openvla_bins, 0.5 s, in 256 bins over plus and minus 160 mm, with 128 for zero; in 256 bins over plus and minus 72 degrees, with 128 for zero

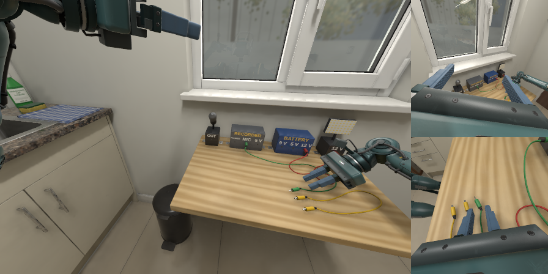R 361 155 497, -74 55 37, 6 -50 86, 26. L -62 -200 261, 70 -26 67, 69 51 -52, 110. Base. Camera 426, 0 -87 -50

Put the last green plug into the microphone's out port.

106 146 139 128 120 124 59 128 128 128 128 128 128 255 128 128 128
